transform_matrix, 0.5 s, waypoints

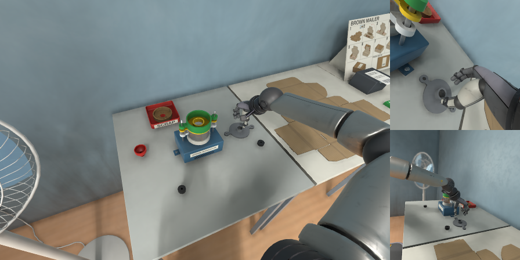R 537 -398 62, 0 1 -100, 100 -4 0, 43, tips 13 11 105, 20 66 105, 5 67 105, -8 34 56. Base. Head -22 48. Camera 124 -33 581, 62 -25 -74, -38 -92 0
matrix: 0.043 0.999 -0.003 0.537 0.999 -0.043 0.005 -0.398 0.005 -0.003 -1.000 0.062; gripper: 0.043; thumb: 0.013 0.011 0.105; index: 0.020 0.066 0.105; middle: 0.005 0.067 0.105; ring: -0.008 0.034 0.056
base: 0.000 0.000 0.000
head: -0.390 0.832

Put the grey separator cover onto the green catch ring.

matrix: 0.045 0.999 -0.001 0.537 0.999 -0.045 0.002 -0.405 0.002 -0.001 -1.000 0.046; gripper: 0.042; thumb: 0.013 0.012 0.105; index: 0.020 0.067 0.105
base: -0.001 0.000 0.000
head: -0.388 0.832
